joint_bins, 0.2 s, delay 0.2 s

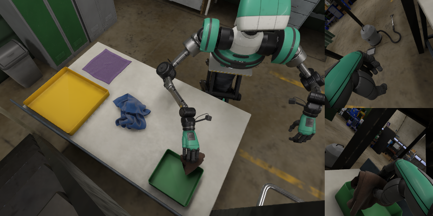R joints 53 44 -41 93 32 -39 27, 694 -204 155, 52 11 -85, 82 22 53, 13, tips 15 35 123, 20 63 125, 4 63 125, -13 59 122, -28 60 110. L joints 25 54 -4 125 48 -90 30, 480 295 150, -2 -1 -100, -100 0 2, 32, tips 15 -24 124, 21 -71 125, 4 -72 125, -12 -71 122, -28 -73 109. Torso joints 230. Base. Camera 956 -320 1044, -50 -7 -86, -17 99 1

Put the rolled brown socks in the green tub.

135 106 138 93 89 133 147 0 128 128 128 128 128 128 128 128 128 128 128 128 128 128 128 128 128 128 128 128 128 128 73 128 128 128 128 130 128 128 128 128 128 128 128 128 128 128 128 128 128 128
